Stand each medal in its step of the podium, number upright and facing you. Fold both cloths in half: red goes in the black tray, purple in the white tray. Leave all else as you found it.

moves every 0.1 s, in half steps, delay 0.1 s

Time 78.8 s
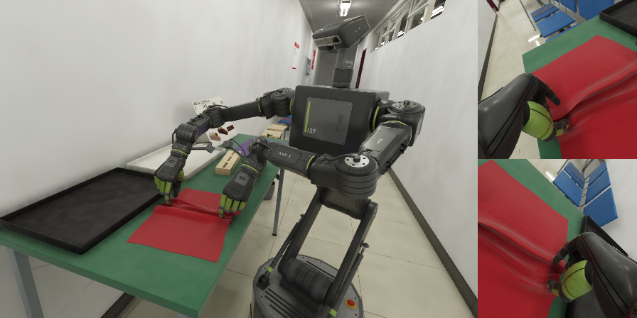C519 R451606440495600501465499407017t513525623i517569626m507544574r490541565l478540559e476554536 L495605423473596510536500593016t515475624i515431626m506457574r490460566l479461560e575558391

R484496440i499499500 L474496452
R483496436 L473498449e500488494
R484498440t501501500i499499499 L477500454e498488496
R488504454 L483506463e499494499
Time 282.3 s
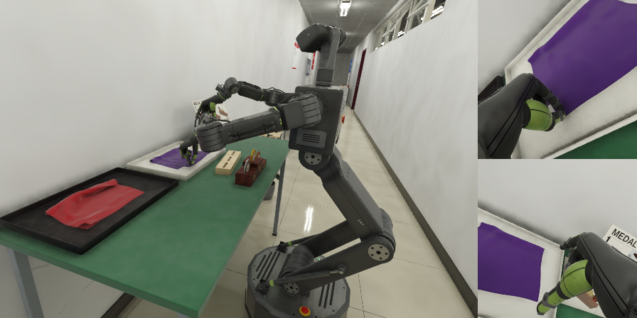C519 R461566585484598489410490543072t515488623i515606624m506543574r490540566l479539560e553538623 L449608536508599493594490468000t515458624i517446626m506457568r490459561l479460555e482555454

L503500497
L504504496
L504508493
L503508494
L503506497t500494499i500504499
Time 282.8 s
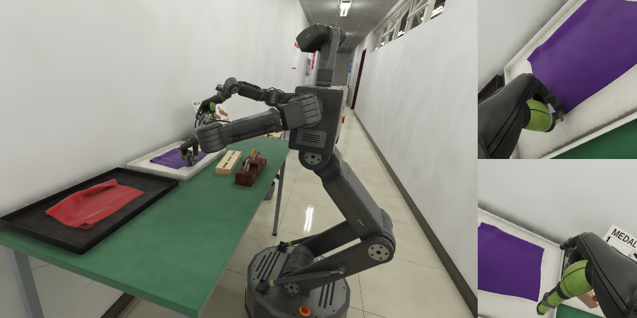C519 R461566585484598489410490543072t515488623i515606624m506543574r490540566l479539560e553538623 L450609535508599493594490468000t515458623i517446626m506457568r490459561l479460555e482556454

L503506500t501489498i501508497r500500499l500500499
L503504500t501487497i501511496m500499498r500499498l500500498
Lm500500497r500499497l500499498
Lt502487496m500500497l501499498
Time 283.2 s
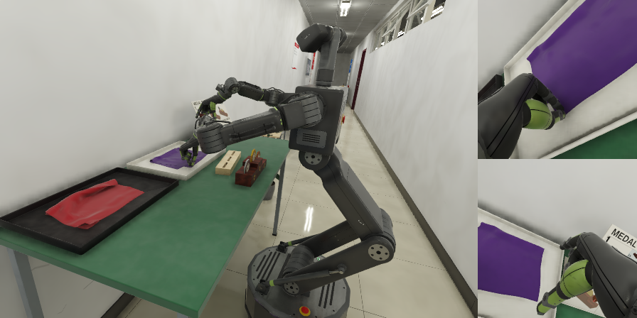C519 R461566585484598489410490543072t515488623i515606624m506543574r490540566l479539560e553538623 L449610535507600494594491468000t514457625i516447625m506456568r490459560l478460554e482556454

Li502511496m500500497r500499498l500499498
Lr500499498
Lm500499498
hold
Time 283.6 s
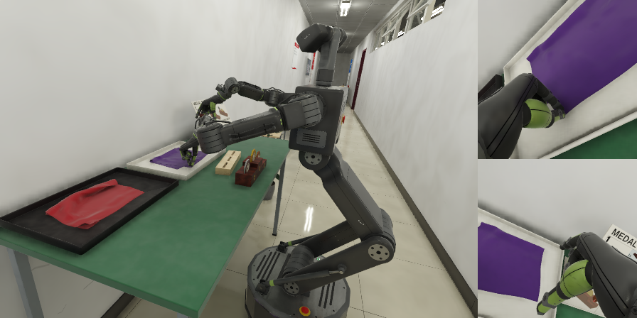C519 R461566585484598489410490543072t515488623i515606624m506543574r490540566l479539560e553538623 L449610535507600494594491468000t514457625i517447626m506456564r490457557l478458552e482556454

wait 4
L501502496
L498502493
L494502492
L491502489
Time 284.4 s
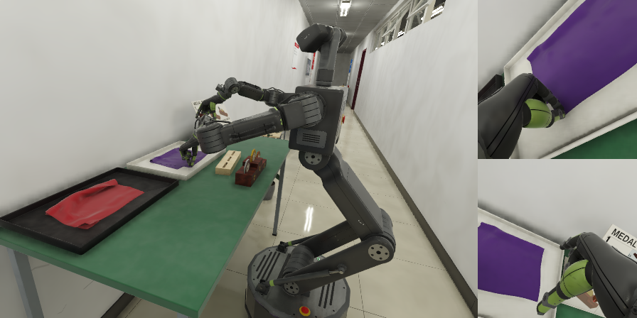C519 R461566585484598489410490543072t515488623i515606624m506543574r490540566l479539560e553538623 L449610535508600494594491468000t514457625i517447626m506455563r490457556l478458551e482556453

L488502486
L487502485
L488502486
L488502486
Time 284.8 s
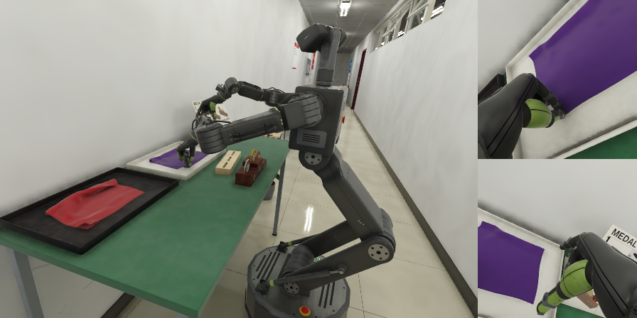C519 R461566585484598489410490543072t515488623i515606624m506543574r490540566l479539560e553538623 L446610532508600494594491468000t514457625i517448626m506455563r490457556l478458551e482556452

L488502486
L489502485
L489502485
L488502486
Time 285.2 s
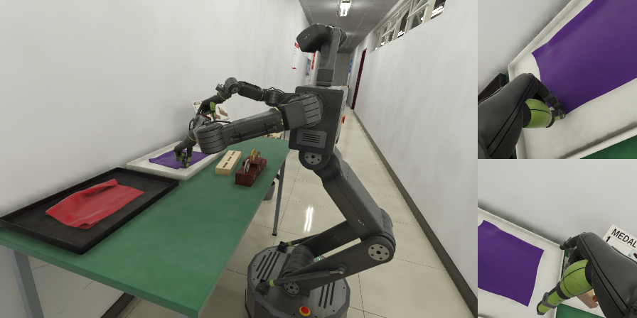C519 R461566585484598489410490543072t515488623i515606624m506543574r490540566l479539560e553538623 L444610530508600494594491468000t514457625i517447626m506455563r490457556l478458551e482555450

L490502488
L491502489
L494502492
L495502493
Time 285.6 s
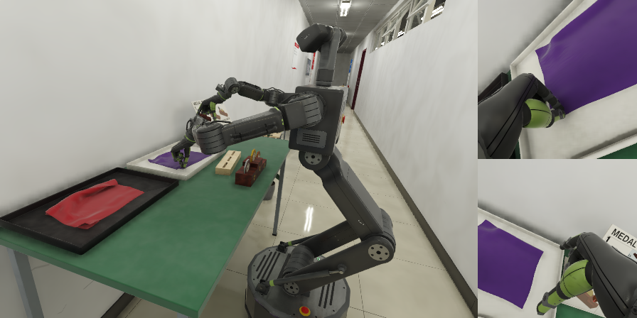C519 R461566585484598489410490543072t515488623i515606624m506543574r490540566l479539560e553538623 L441610528508600494594491468000t514457625i517448626m506455563r490457556l478458551e483555449

hold
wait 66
L499502499
L494502500
L493502502
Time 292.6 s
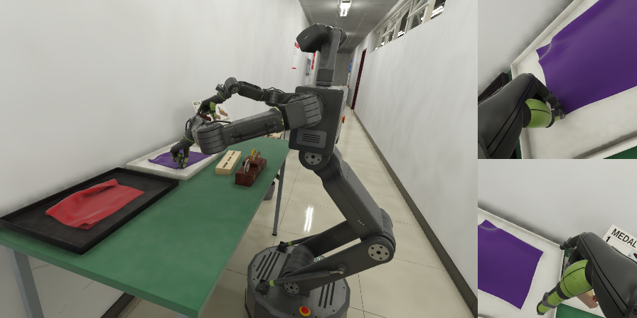C519 R461566585484598489410490543072t515488623i515606624m506543574r490540566l479539560e553538623 L441610528508600494594491468000t514457625i517448625m506455563r490457556l478458551e483555449

L493502502
L494502503
L496502502
L499500501l500500499
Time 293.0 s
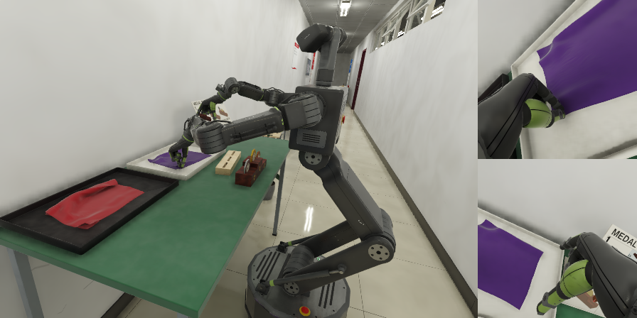C519 R461566585484598489410490543072t515488623i515606624m506543574r490540566l479539560e553538623 L439610528508600494594491468000t514457625i517448625m506455563r490457556l478458551e482555450

hold
L500502500
hold
hold
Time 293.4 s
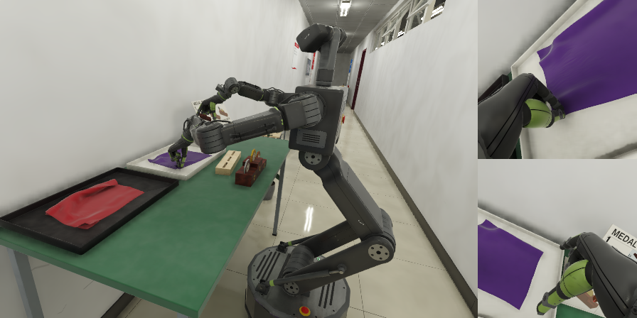C519 R461566585484598489410490543072t515488623i515606624m506543574r490540566l479539560e553538623 L438610529508600494594491468000t514457625i517448625m506455563r490457556l478458551e482555450

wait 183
R504508498500490497500t500508502i500492502 L503496500
R504520496500482494500t500509502i500489502 L503490500
R505528494501476493500 L503482500
R508530491501474493500i500495500 L503476500
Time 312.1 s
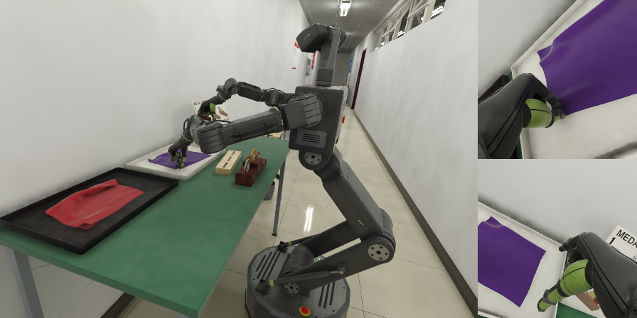C519 R461569585487598488407492537062t515493624i515598625m506543574r490540566l479539560e554539623 L438609529508599493594491468000t514457625i517447626m506455563r490457556l478458551e482555450

R510532492501474493500i500496500 L503468500
R507532493501472493500i500496500 L501460499
R505530491501472493500t500495499i500495500 L500446500
R507530490500474494500i500495500 L501436499t501491497i501508497m500499499r499499499
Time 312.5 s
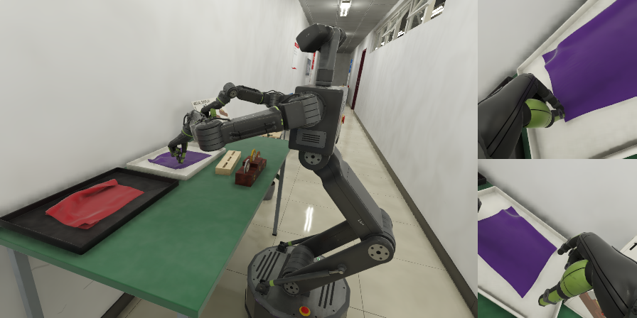C519 R463576583495599487402497517054t515498626i515592625m506543574r490540566l479539560e555542624 L438603528508599493594491468000t514457625i517447626m506455563r490457556l478458551e482552450

R508532491498474493500t500496499i500496500e497506497 L504428496501502501500t501496498i501503499m500500501r499500500l501500501
R507532493500472492500i500495500 L507426490503504506500m500501503r500501502l501501502
R508530491501472493500i500495500 L509420484503508511500t501497498m500501504r500501503l501501503e499464475
R508532488501472493500i500495500 L512418481505512515500m500501503r500501503
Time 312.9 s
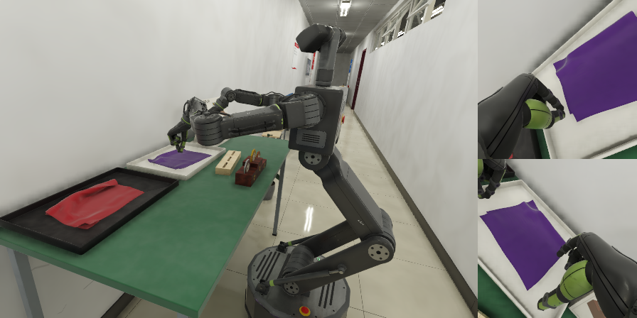C519 R464583581503599487400503497057t515492624i515586625m506543574r490540566l479539560e555543623 L439588527506600495594493467000t514457624i517446626m506455564r490457557l478459551e481547448

R507532490501474493500i500495500 L512418478508512515500m500500502l501500502
R505530491501474493500i500495500 L512422478508510515500
R507530493501472493500i500495500 L509436484505508513500m500500501l500500501
R507532493501472493500i500495500 L508456488503506508500i500503499r500500501
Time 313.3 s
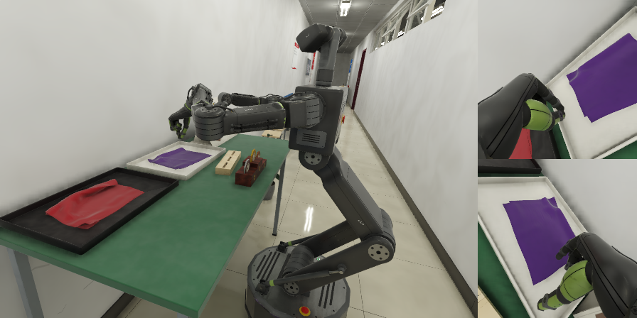C519 R465590579512599489403509477054t515492624i515579625m506543574r490540566l479539560e553546621 L440571523494600499591506459000t514458624i517447626m506456567r490458560l479459554e482540439

R507528493501472493500i500495500 L504478496
R504524493500472492500i500495500 L501490499
R504520496500482494500i500495500
R504518498i500495500
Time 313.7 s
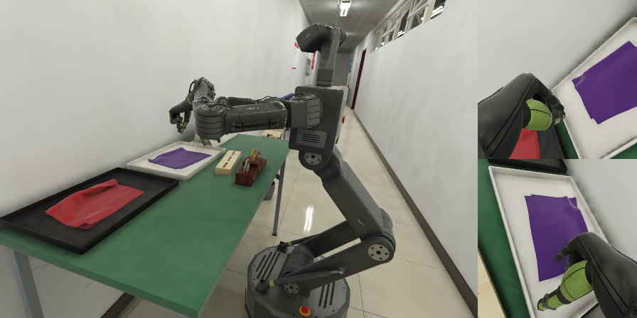C519 R466597578519598493411515457051t515492624i515573626m506543574r490540566l479539560e549549617 L441566522490599501590509457000t514458624i517446626m506456568r490458561l478459555e483538437

R504514498i500495500
R504514498i500494500 L504498501
R504516498i500494500
R503516500i500494500
